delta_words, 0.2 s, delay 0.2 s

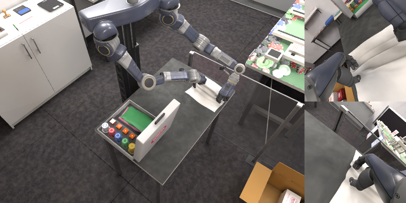R 294 1270 1098, 2 100 2, 65 -3 76, 36, tips 16 26 123, 23 76 125, 6 76 125, -10 40 63, -21 39 57. L 442 1269 970, 0 100 0, 65 1 76, 26, tips 15 -29 124, 24 -71 126, 6 -68 125, -10 -41 65, -22 -39 59. Base. Camera 1284, -2 80 60, 100 2 0

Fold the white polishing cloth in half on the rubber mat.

R right 1 down 3 tipaway 0 open 16t499484502i500501501m500500500r500500502l500500503 L down 4 away 1 tipaway 0 close 1t500500500i500502500m500500500r500500499l500500500 B500500500
